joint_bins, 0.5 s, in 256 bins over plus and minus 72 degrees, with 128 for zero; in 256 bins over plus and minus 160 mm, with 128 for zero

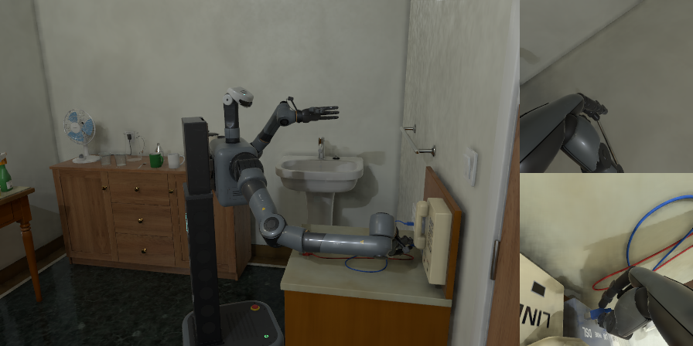R joints 1 58 24 62 -77 81 -32, 547 -570 65, 96 24 -14, -25 54 -80, 0, tips 15 37 123, 24 58 124, 6 45 64, -14 43 56. L joints 39 62 5 129 -135 60 -49, 542 120 447, 58 -81 10, -81 -58 5, 96, tips 17 13 122, 29 -106 123, 6 -107 125, -18 -107 121. Torso joints 530. Base. Camera -222 -1670 661, 22 94 -26, 97 -23 -3

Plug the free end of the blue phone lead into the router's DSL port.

140 131 122 108 131 142 107 0 130 134 124 127 121 123 128 128 128 128 128 128 128 128 128 128 128 128 128 255 128 128 128 128 128 128 128 128 128 128 128 128 128 128 128 128
